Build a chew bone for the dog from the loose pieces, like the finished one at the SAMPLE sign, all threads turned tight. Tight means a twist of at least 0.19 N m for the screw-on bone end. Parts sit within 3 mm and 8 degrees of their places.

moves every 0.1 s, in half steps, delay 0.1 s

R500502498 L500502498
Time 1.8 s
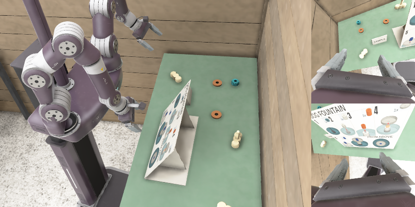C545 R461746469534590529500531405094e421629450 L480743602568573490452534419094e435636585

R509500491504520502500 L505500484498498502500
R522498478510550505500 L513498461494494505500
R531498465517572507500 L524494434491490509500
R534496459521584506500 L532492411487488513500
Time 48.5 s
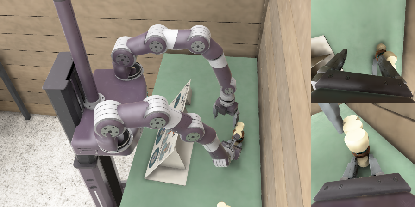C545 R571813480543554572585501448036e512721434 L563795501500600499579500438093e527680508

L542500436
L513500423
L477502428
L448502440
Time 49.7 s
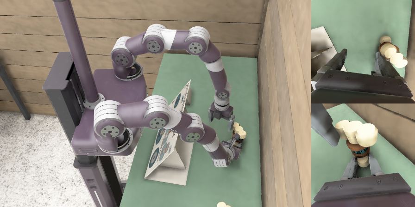C545 R571813480543554572586500448036e512721434 L554796499500600499579499438093e525676507

L572502500
L567500468
L547500442
L521500424
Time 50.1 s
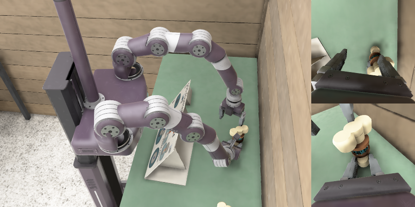C545 R571813480544554572585501447036e512721433 L569796497499600499579500439093e527684505

L483502425
L454502436
L433502464
L421502495
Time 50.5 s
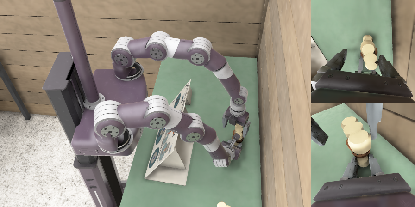C545 R571813480543555572586500448036e512721434 L564796483501600500579499439094e524682496

L428502529
L445502555
L474502573
L509502576
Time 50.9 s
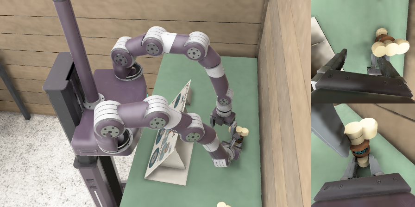C545 R571813480543555572586500448036e512721434 L551796490501600499579499439093e523676501

L540502563
L564502542
L573502508
L570502474
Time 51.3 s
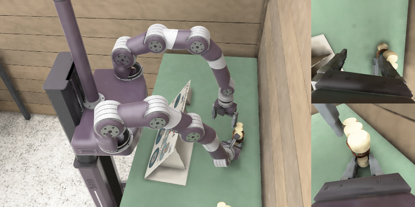C545 R571813480543554572585501448036e512721433 L561796502500600499579499438093e526680508

L551500445
L525500425
L491502424
L460502433
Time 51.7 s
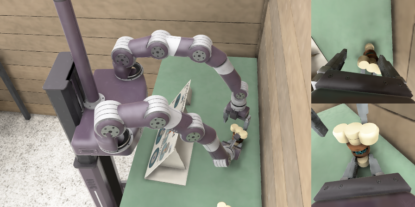C545 R571813480543555572585501448036e512721434 L569796488500600500579500439093e526686500

L436502458
L423502489
L426502523
L440502552
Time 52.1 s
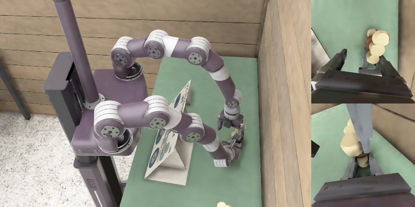C545 R571813480543554572586500448036e512721434 L557796483501600500579499439094e523679496

L468486547500498502500
L500458520500494502500
L539454492500482502500
L576476473500468500500
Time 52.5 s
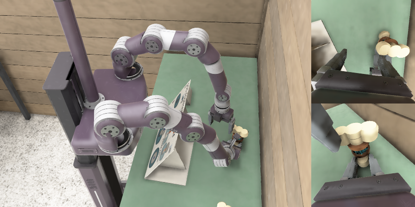C545 R571813480543554572586500448036e512722434 L553791490501600499581499441093e522672500

L582496471500444502500
L566500478500418500500
L541500486500400500500
L519500492498392500500
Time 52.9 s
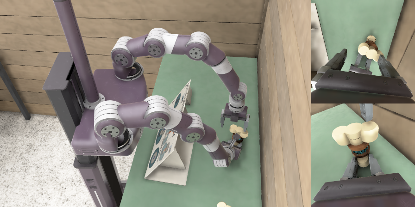C545 R571813480543554572586500448036e512721434 L568789485500600500599500486093e525680498

L510500495498390498500
L506502497500390500500
L506506497500398500500
L506510497500410500476
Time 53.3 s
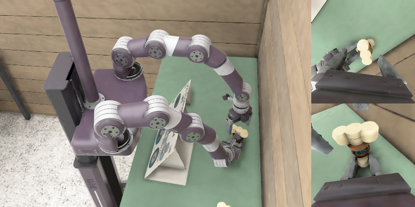C545 R571813480543554572585500448036e512721434 L570790484500600499579501562093e525682498

L504522498498438500500
L500538500498472500500
L498534500
L498518500
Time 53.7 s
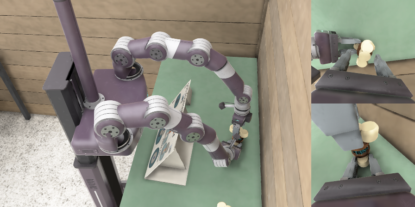C545 R571813480543554572585500448036e512721434 L571795484499600499551501586069e526688498

hold
L498502500
hold
hold
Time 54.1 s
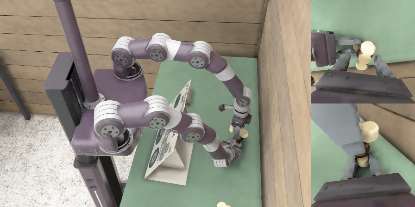C545 R571813480543554572585500448036e512721434 L571796484500600499551501586069e526689498

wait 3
L496500502
hold
hold
L498502500502502500485
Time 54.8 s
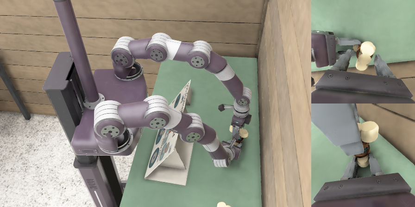C545 R571813480543554572585500448036e512721434 L571796484500600499551501586069e526688498

L500500504502512500500
L503498508502520500500
L503498506502516500500
hold
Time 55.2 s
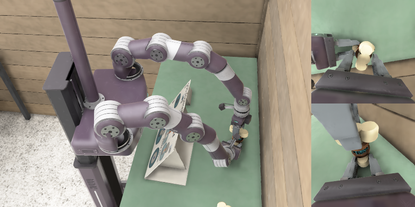C545 R571813480543554572586500448036e512721434 L572796485500600500560500580054e526688498

hold
L498500500500500500460
L498500500500500500460
L498500500500500500490
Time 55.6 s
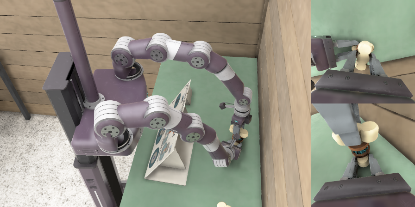C545 R571813480543555572586500448036e512721434 L572796485500600501560500580035e526688498

L498500500500500498490
L498500500500508498490
L498500500500542500500
L498500500502582500500
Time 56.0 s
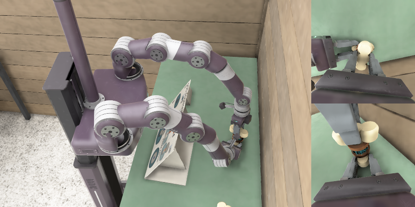C545 R571813480543554572586500448036e512721434 L572796485500600500569500572035e526688498

L498500500502602500500
L498500500502604500500
L498500500500604500500
L498500500500602500500
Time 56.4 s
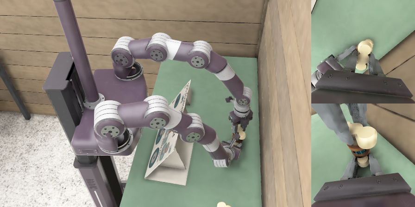C545 R571813480543554572586500448036e512721434 L572796485500600500600500504035e526688498

L498500500502594500500
L496500500502584500500
L496500500502568500500
L496502500500552502500
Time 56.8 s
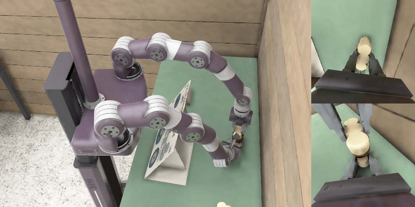C545 R571813480544554572585500448036e512721434 L572796485501600500587500451035e526688498

L496502500500528502500
L496502502500512500500
hold
hold
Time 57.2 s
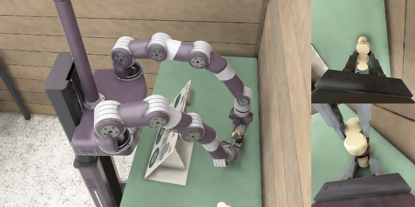C545 R571813480544555571585500447036e512721434 L572796485501600500578499437035e526688499

R498500500500500500500 L498500500500500500500
hold
hold
hold
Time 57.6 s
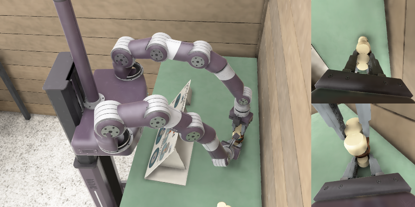C545 R571813480544555571585500447036e512721434 L572796485501600500578499437035e526688499

R498500500500500500526 L498500500500500500527
hold
R498502500
hold
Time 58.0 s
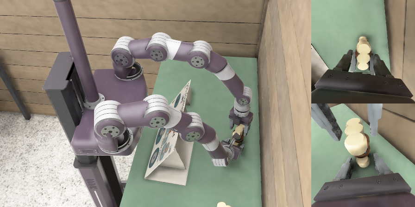C545 R571813480544555571585500447062e512721434 L572796485500600500578499437062e526688499

R498502498
R487498485500498500500 L498488500502502500500
R477492466 L496468500
R467476447502498500500 L490444501
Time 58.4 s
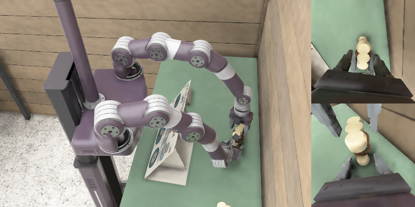C545 R569812476544555571585500448062e512719432 L572793485501600500577500437062e525685498

R460462439 L484430503
R465456447 L473426508
R475462466 L457436512
R486476483 L457452512
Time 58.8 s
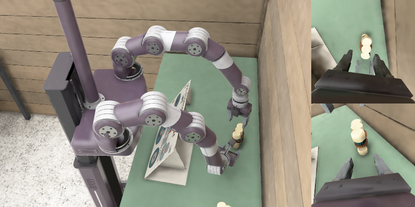C545 R562804466544554572585500448062e512708424 L567778486501600500577499437062e521669499

L467466511
L481482508
hold
L496502500
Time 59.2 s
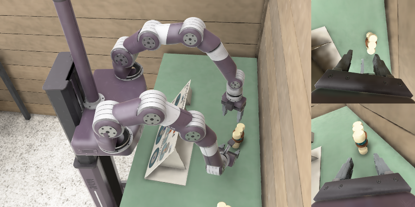C545 R562803465543554572586500448062e512707423 L562773488501600500577500437062e519663500

hold
hold
hold
L498500500
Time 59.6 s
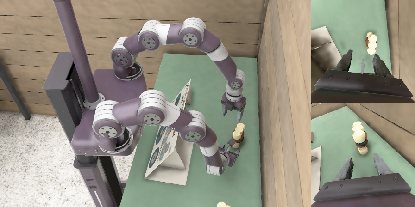C545 R562803465543554572586500448062e512707423 L562773488500600501577500437062e519663500

hold
hold
R498500500
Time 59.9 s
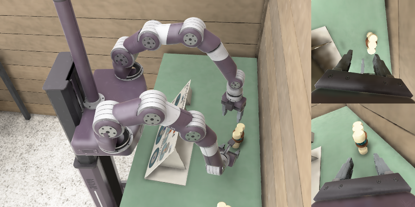C545 R562803465543554572586500448062e512707423 L562773488500600501577500437062e519663500

hold
hold
hold
hold
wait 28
done
